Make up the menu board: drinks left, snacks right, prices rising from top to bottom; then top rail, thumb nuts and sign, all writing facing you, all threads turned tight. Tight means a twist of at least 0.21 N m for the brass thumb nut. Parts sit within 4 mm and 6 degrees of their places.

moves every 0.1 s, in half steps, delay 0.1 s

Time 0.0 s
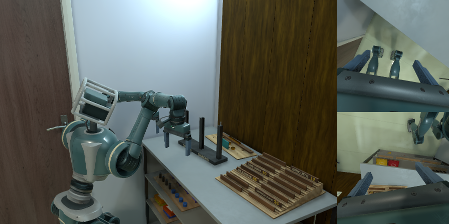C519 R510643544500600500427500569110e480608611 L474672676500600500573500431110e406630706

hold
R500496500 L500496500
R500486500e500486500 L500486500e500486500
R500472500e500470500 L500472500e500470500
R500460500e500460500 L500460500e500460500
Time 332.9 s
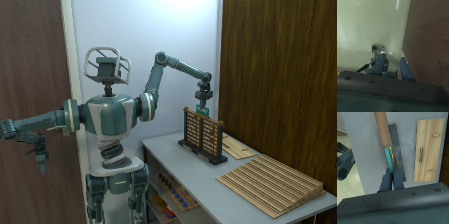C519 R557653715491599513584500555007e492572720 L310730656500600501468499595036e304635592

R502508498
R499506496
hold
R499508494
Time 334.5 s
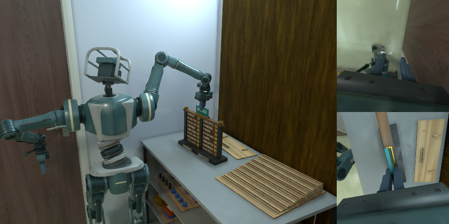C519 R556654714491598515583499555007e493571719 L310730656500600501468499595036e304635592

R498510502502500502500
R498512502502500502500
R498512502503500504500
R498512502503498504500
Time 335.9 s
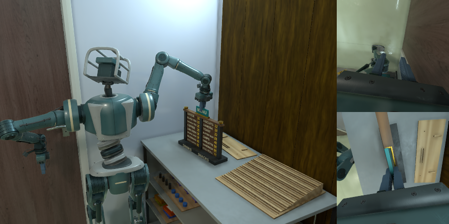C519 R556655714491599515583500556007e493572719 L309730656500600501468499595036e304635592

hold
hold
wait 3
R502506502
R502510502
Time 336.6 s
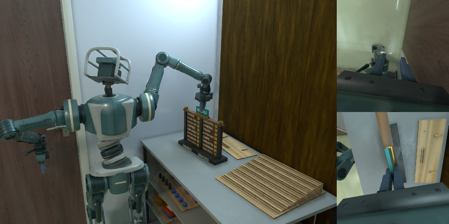C519 R556655714490599514583500556007e493572719 L310730656500600501468499595036e304635592

hold
hold
R502506502
R502502502500500500523
hold
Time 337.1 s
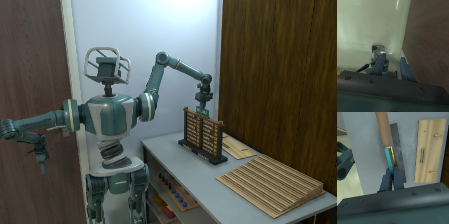C519 R556655714490599514583500556007e493572719 L310730656500600501468499595036e304635592

hold
hold
hold
hold
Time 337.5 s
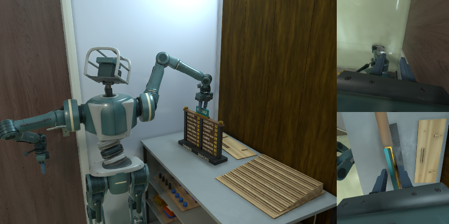C519 R557656714490599514583500556030e493572719 L310730656500600501468499595036e304635592

R500496500
R500480498
R500462498
R493456495
R485460487
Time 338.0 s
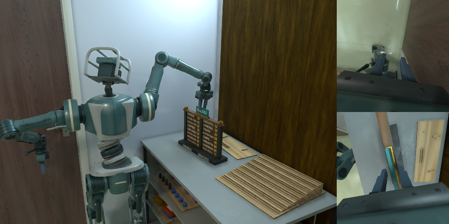C519 R557651714491599514583500556030e492571718 L310730656500600501468499595036e304635592

R469472470
R451484453
R444490444
R444492444
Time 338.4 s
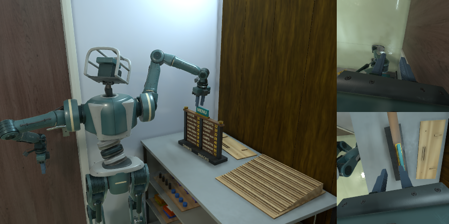C519 R548644706491599514583500556030e482566714 L310730656500600501468499595036e304635592

R451496453
R462496465
R479498480
hold
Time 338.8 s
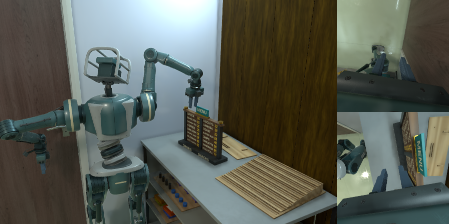C519 R539643697491599515583499556030e476564712 L310730656500600501468499595036e304635592

hold
hold
hold
hold
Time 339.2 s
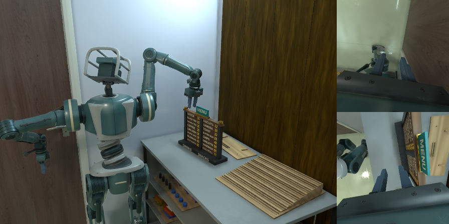C519 R538643697490599514583500556030e476564711 L310730656500600501468499595036e304635592

hold
hold
hold
hold
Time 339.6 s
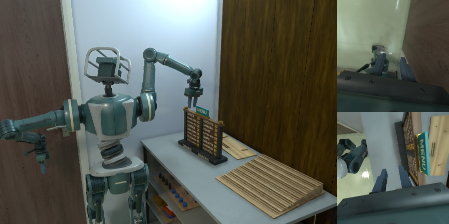C519 R538643697490599514583500556030e476564711 L310730656500600501468499595036e304635592

hold
hold
hold
hold
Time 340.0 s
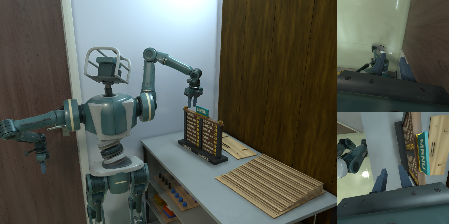C519 R538643697490599514583500556030e476564711 L310730656500600501468499595036e304635592

done
